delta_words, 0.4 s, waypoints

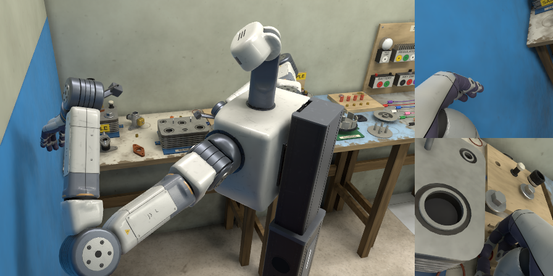R 77 874 1417, 0 100 0, 9 0 100, 0, tips 17 38 106, 19 51 108, 6 44 66, -10 41 59, -21 40 54. L -321 540 806, 0 100 0, 79 0 -61, 96, tips 15 12 123, 21 -106 124, 4 -106 125, -13 -107 122, -28 -104 102. Base. Camera 879, 2 52 86, 100 -3 0

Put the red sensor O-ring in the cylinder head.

R up 19 tipaway 0t500502499i500498498m500500500r501500501l501499501 L right 0 B500500500
